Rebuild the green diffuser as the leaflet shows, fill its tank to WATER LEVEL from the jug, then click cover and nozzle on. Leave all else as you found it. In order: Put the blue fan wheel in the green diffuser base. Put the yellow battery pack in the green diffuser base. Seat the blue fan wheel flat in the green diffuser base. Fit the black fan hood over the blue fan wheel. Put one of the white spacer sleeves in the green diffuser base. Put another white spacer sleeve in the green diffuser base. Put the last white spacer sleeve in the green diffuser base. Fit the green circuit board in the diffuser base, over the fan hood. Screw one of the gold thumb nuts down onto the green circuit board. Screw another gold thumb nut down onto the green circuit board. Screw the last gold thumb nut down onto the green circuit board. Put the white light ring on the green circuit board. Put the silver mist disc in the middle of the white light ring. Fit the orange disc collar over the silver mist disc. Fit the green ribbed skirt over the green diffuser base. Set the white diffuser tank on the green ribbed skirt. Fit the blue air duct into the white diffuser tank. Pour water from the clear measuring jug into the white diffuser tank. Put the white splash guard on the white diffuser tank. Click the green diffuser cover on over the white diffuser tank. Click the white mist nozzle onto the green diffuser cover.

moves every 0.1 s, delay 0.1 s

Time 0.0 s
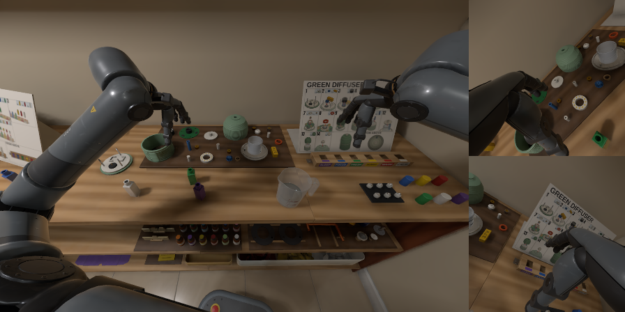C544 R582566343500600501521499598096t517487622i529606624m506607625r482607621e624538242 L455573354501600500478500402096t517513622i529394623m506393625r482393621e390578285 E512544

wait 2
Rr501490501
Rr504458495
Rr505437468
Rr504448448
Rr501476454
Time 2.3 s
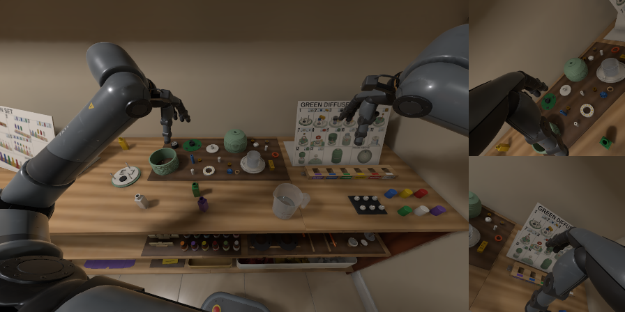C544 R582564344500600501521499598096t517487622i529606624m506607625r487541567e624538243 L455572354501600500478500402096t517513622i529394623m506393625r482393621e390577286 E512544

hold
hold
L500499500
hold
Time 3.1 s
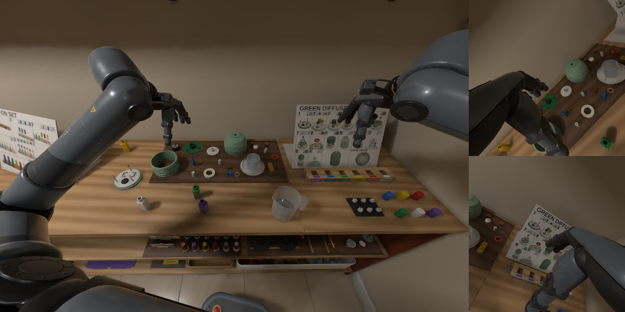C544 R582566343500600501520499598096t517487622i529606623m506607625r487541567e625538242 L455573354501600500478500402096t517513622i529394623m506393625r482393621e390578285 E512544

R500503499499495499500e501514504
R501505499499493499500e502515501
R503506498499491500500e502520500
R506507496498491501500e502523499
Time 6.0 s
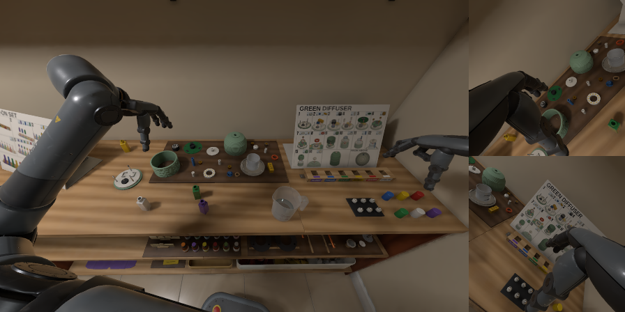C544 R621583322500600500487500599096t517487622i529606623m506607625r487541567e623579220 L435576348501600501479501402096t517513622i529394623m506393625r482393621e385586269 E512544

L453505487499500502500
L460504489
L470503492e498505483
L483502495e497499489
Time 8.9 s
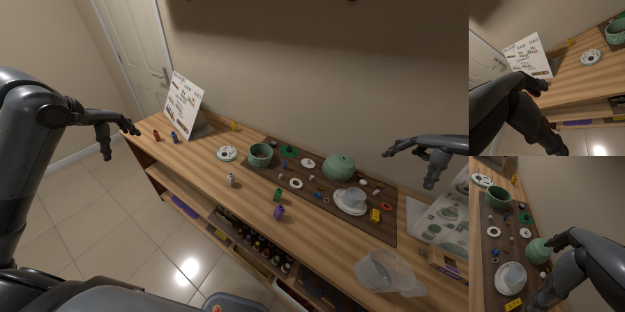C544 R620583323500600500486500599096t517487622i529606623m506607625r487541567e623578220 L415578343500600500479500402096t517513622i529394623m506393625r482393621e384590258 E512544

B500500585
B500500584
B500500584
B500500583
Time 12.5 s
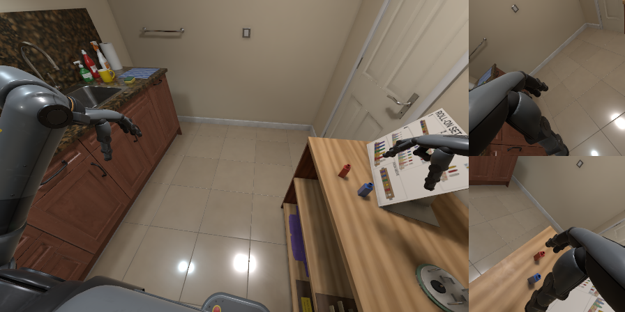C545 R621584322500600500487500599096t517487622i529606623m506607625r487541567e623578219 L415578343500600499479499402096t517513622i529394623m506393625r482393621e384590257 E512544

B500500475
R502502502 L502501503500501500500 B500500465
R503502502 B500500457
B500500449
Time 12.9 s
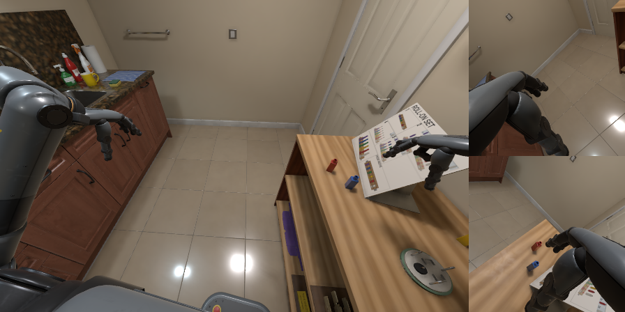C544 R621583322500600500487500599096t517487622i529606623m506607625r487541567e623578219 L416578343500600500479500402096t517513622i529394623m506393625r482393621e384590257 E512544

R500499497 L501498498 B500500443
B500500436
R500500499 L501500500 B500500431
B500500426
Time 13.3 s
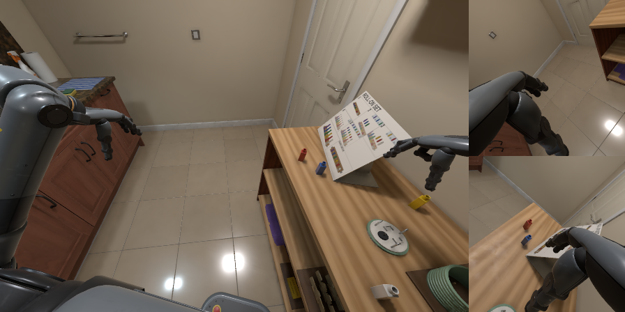C544 R621583322500600500487500599096t517487622i529606623m506607625r487541567e623578223 L416578343500600500479500402096t517513622i529394623m506393625r482393621e383590256 E512544

R501500500 B500500422
B500500420
B500500419
B500500420
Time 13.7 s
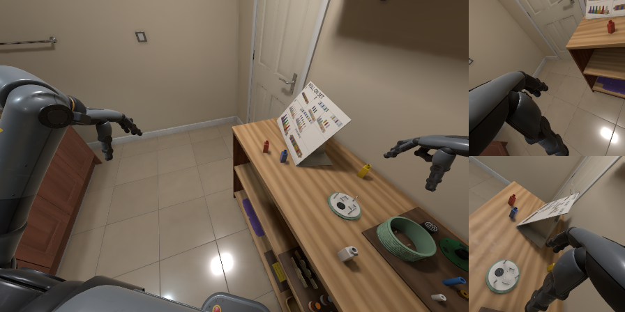C544 R621583322500600500487500599096t517487622i529606623m506607625r487541567e623579223 L416578343500600500479500402096t517513622i529394623m506393625r482393621e383590255 E512544

B500500422
B500500425
B500500428
B500500434
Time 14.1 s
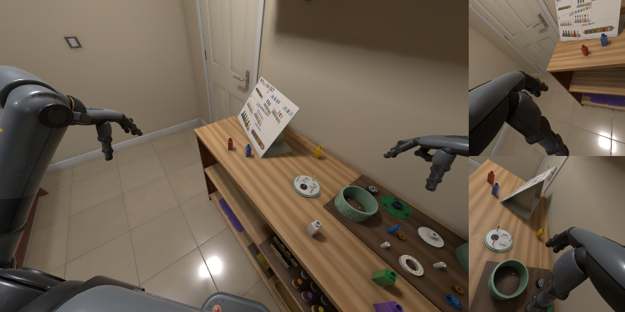C544 R621583322500600500487500599096t517487622i529606623m506607625r487541567e623579219 L416578343500600500479500402096t517513622i529394623m506393625r482393621e384590258 E512544

B500500440
L499500500 B500500448
R499500501 B500500455
B500500464
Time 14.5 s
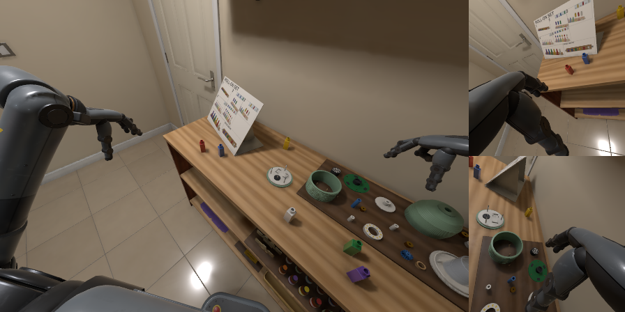C544 R621583322500600500487500599096t517487622i529606623m506607625r487541567e623579222 L416578343500600500479500402096t517513622i529394623m506393625r482393621e383590256 E512544

L499500499 B500500473
R499500500 L499500499 B500500483
R498499501 L498500499 B500500493
hold
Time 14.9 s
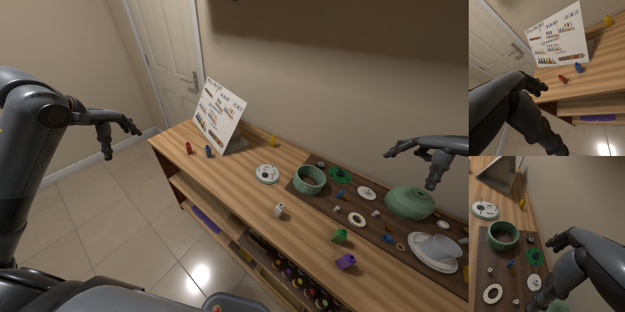C544 R621583322500600500487500599096t517487622i529606623m506607625r487541567e623578220 L415578343500600500479500402096t517513622i529394623m506393625r482393621e384590258 E512544

hold
hold
hold
hold
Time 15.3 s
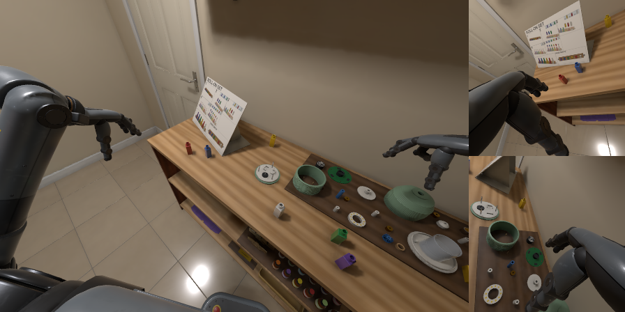C544 R621583322500600500487500599096t517487622i529606623m506607625r487541567e624578220 L415578343500600500479500402096t517513622i529394623m506393625r482393621e384590258 E512544

E495499
E473496
E441491
E410485
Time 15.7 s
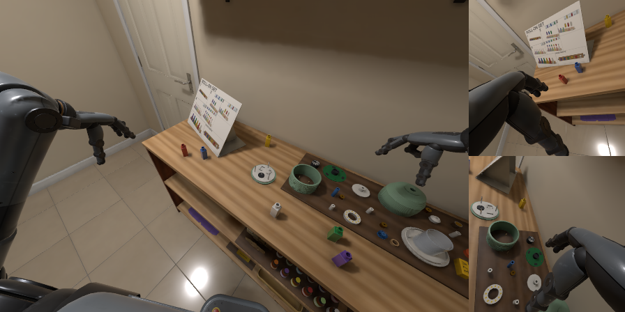C543 R611584334500600500477500597096t517487622i529606623m506607625r487541567e624579232 L404578334500600500489500401096t517513622i529394623m506393625r482393621e382590246 E506543

E391482
E391482
E410485
E444491
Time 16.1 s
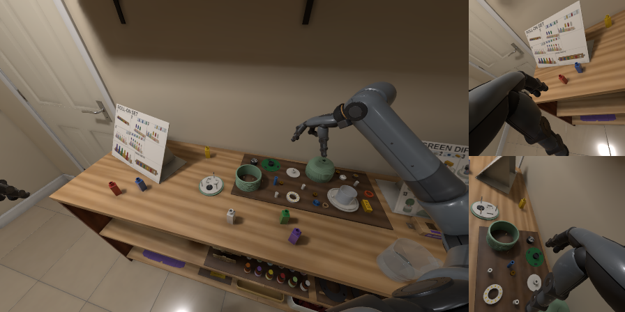C540 R559585369500600500440500580096t517487622i529606623m506607625r487541567e611580281 L370580286500600500529500404096t517513622i529394623m506393625r482393621e384592197 E483540

hold
hold
hold
hold
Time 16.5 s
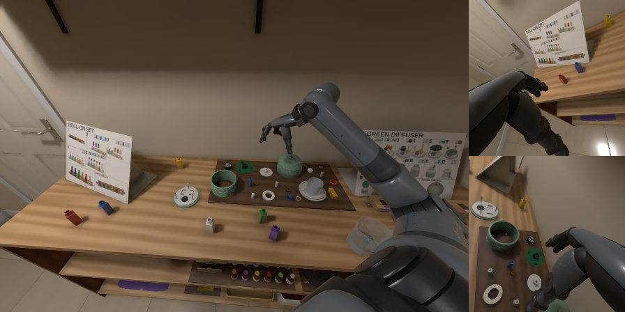C538 R539586375500600500429500571096t517487622i529606623m506607625r487541567e603581296 L363580268500600500542500409096t517513622i529394623m506393625r482393621e389592181 E475538

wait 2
R505496497t500503501i500498501m500497500
R511492494t500508502i499492501m500492500
R522492489t500512502i499489501m500488500
R531496484t500511501i499488500m500488500
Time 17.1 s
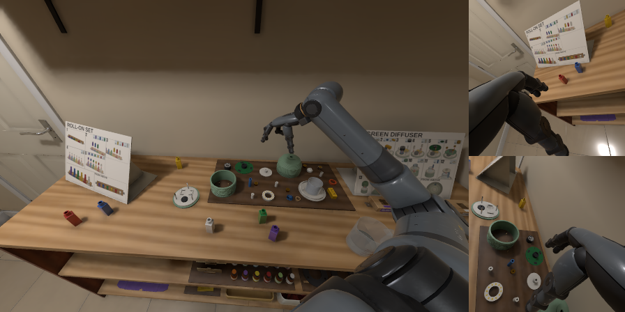C538 R542583373500600500429500571092t517492623i528600625m506602625r487541567e605581293 L363580267500600500542500409096t517513622i529394623m506393625r482393621e390592181 E475538

R537505481t500511500i499489500m500488500
R537515481t500509499i499488500m500488500
R530530484t500510500i499488500m500488500
R521542489t500511500i499489500m500488500
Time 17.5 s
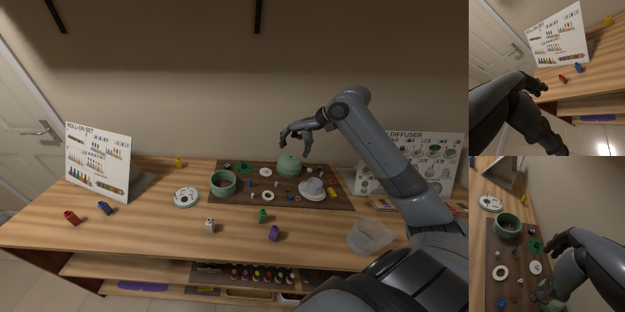C538 R556586367499600501429499571066t517505624i527587625m506588625r487541567e607587284 L363580267500600500542500409096t517513622i529394623m506393625r482393621e389592181 E475538

R513547493t500504500i500499500m500499500
R509549495t501515498i500494499m500494498r500500498
R506549497t500501500i500498500m500497500r500499500
R505550498t499503500
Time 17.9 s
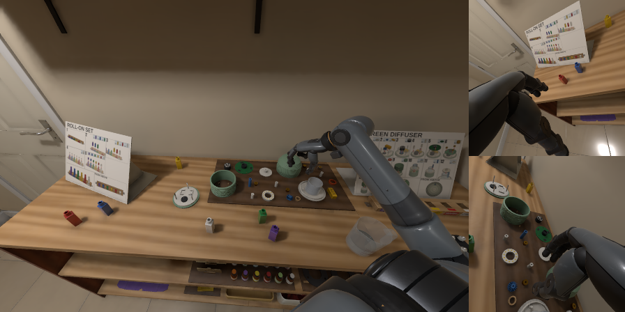C538 R563606363500600500429500571048t517515624i526579625m506580624r487541566e607596271 L363580267500600500542500409096t517513622i529394623m506393625r482393621e389592181 E475538

R503549498t500509499i500494500m500495500r500500499
R502546498t499500500i500499500m500500501r500500501
R501537499t500498500i500501500m500501500r500500501
R500527499r500500501
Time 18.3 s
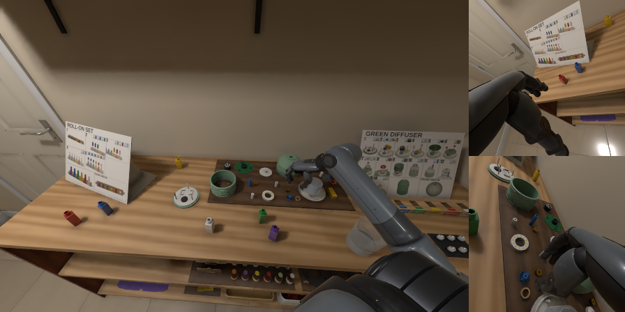C538 R564627362500600500429500571034t517523623i526573625m506574624r487540566e604602263 L363580267500600500542500409096t517513622i529394623m506393625r482393621e389592181 E475538

R500514500
R500504500
hold
hold
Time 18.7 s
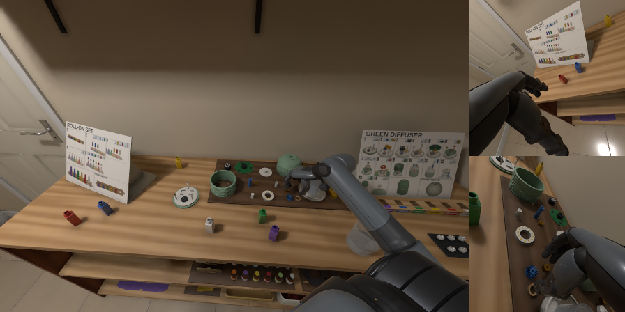C538 R565635362500600500429500571042t517517623i526576625m506576624r487540567e603604261 L363580267500600500542500409096t517513622i529394623m506393625r482393621e389592181 E475538

R498506500
R496513501
R495519501
R495523501
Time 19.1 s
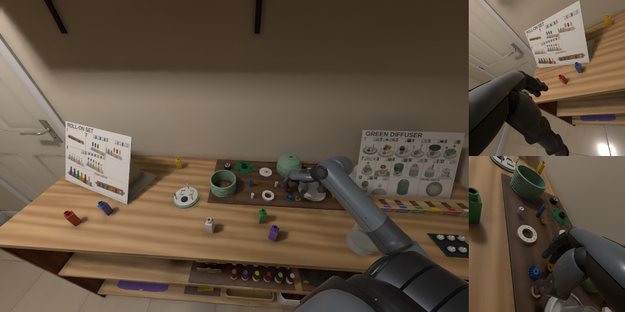C538 R563639362500600500429500571042t517517623i526576625m506576624r487540567e602604261 L363580267500600500542500409096t517513622i529394623m506393625r482393621e389592181 E475538

R496522501
R499517501
R500509500
hold
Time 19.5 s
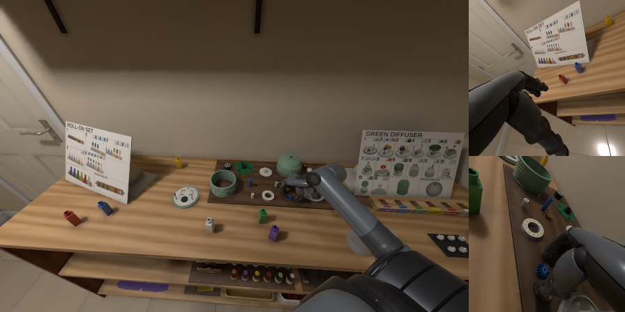C538 R562647363500600500429499571042t517517623i526575624m506576624r487540567e600607261 L363580267500600500542500409096t517513622i529394623m506393625r482393621e389592181 E475538

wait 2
R501501499
R501500499i500501500
Ri500501500
hold
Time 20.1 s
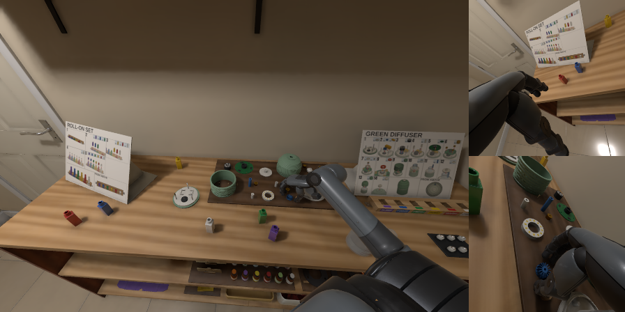C538 R562647363500600500429500571043t517517623i526576625m506576624r487540567e600606261 L363580267500600500542500409096t517513622i529394623m506393625r482393621e389592181 E475538

hold
R500499500t500505500i500496500m500495500
hold
Ri500495500m500495500
R500500500t500504500i500495500m500495500
Ri500496500m500495500
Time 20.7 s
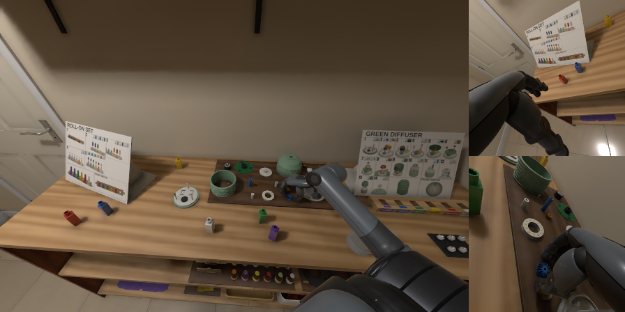C538 R562647362500600500429500571034t517521623i526572625m506571624r487540567e600606261 L363580267500600500542500409096t517513622i529394623m506393625r482393621e389592181 E475538

Rt500503500i500495500m500495500
Rt500504500i500496500m500495500
Rt500504500i500495500m500495500
Rt500504500i500495500m500495500
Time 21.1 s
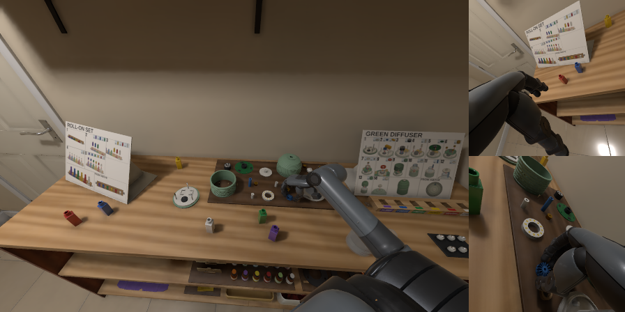C538 R562647362500600500429500571023t517526623i525566625m506564624r487540567e600606261 L363580267500600500542500409096t517513622i529394623m506393625r482393621e389592181 E475538

Rt500499500i500498500m500495500
Rt500504499m500499499
Rt501510498i500497499m500498499r500500497
Rt501515496i500495498m500497497
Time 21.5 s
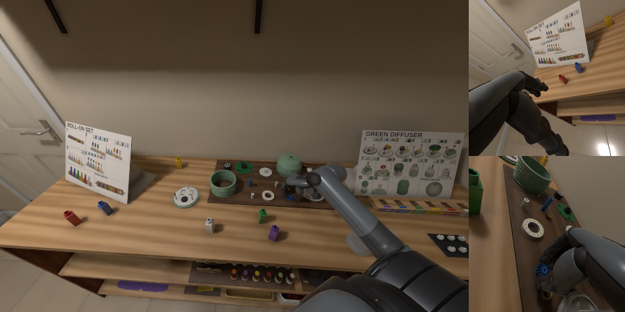C538 R562647363500600500429500571021t517526624i525564625m506562625r487540567e600606261 L363580267500600500542500409096t517513622i529394623m506393625r482393621e389592181 E475538

Rt501513497m500495498r500500497
R500496500t501513497i499493498m500493498r500500497
R500489500t501512497i499492498m500493498r500500497
R496478500r500500497
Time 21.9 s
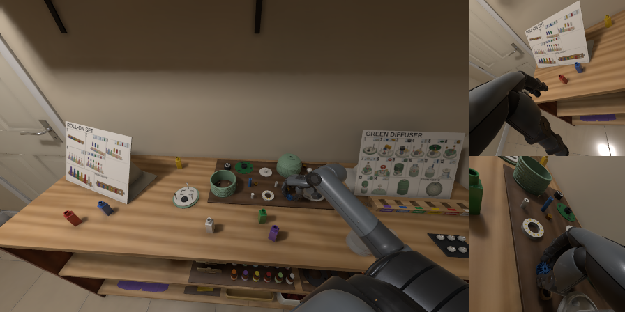C538 R562645362500600500429500571019t517528623i525565624m506562625r487540562e601606261 L363580267500600500542500409096t517513622i529394623m506393625r482393621e389592181 E475538

R490468500r500500497
R480465500500501500500
R467469500499502500500r500501498
R456476500499502500500
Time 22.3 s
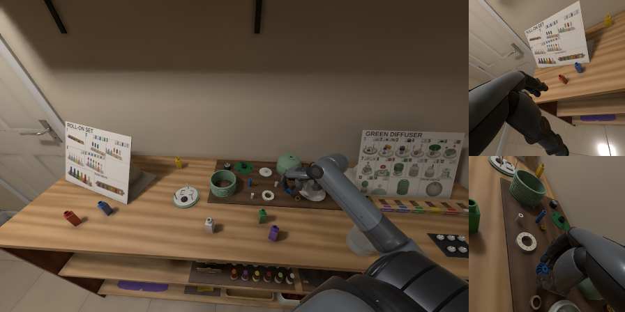C538 R557634363500600500430500571019t517528623i525564624m506562625r487540559e602604264 L363580267500600500542500409096t517513622i529394623m506393625r482393621e389592181 E475538

R452484500500502500500
R450491500500502500500r500501498
R449495499500502500500
R449498499501502500500
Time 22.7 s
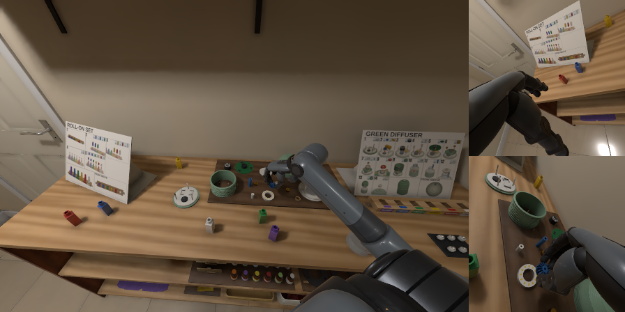C538 R534626362500600499433501574019t517528623i525564624m506562625r487542557e597606276 L363580267500600500542500409096t517513622i529394623m506393625r482393621e389592181 E475538

R448499499501502500500e477510523
R448500499500502501500
R449500499500502501500
R448500499500502500500
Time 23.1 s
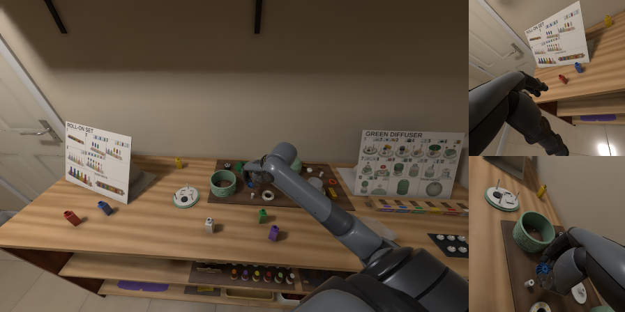C538 R514625362500600500435500576019t517528623i525564624m506562625r487542556e589609284 L363580267500600500542500409096t517513622i529394623m506393625r482393621e389592181 E475538

R449500499500502500500
R449501499
R448500499501502501500
R449500499501503500500
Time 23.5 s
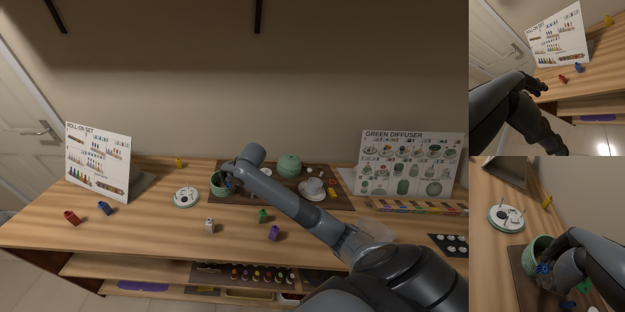C538 R488625362500600499437501578019t517528623i525564624m506562625r487542556e570612297 L363580267500600500542500409096t517513622i529394623m506393625r482393621e389592181 E475538

R449501499500502500500
R449502499500502501500
R448502499500502501500
R450505499501502500500
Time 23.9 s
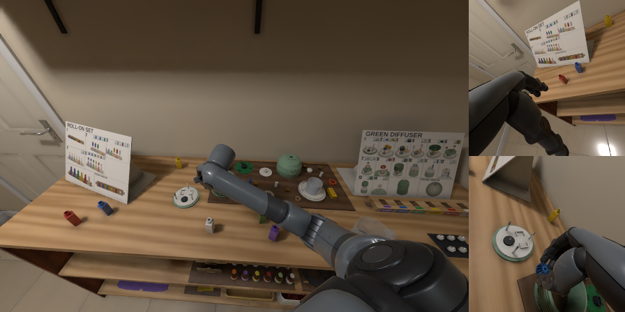C538 R465626361500600499440501580019t517528623i525564624m506562625r487542556e552611304 L363580267500600500542500409096t517513622i529394623m506393625r482393621e390592181 E475538

R452508499501502500500
R461512499
R473516499500501501500
R486514499
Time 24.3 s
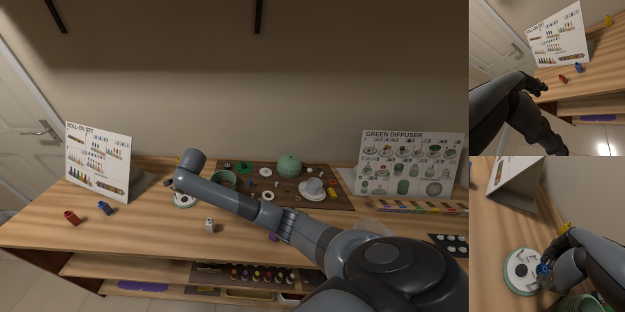C538 R447629361501600500442501581019t517528623i525564624m506562625r487542556e540609306 L363580267500600500542500409096t517513622i529394623m506393625r482393621e390592181 E475538

R497507500
hold
hold
hold
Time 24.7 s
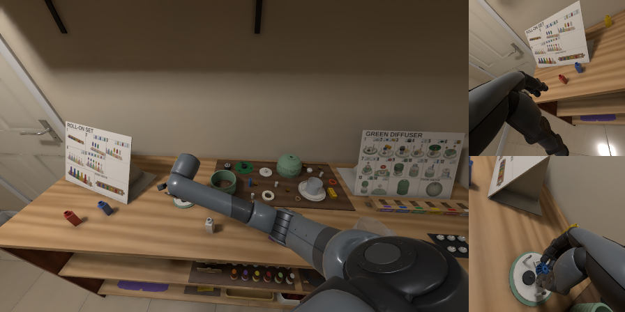C538 R443633361500600500442500582019t517528623i525564624m506562625r487542556e537609306 L363580267500600500542500409096t517513622i529394623m506393625r482393621e389592181 E475538

hold
R500508499
R500515498
R500518498
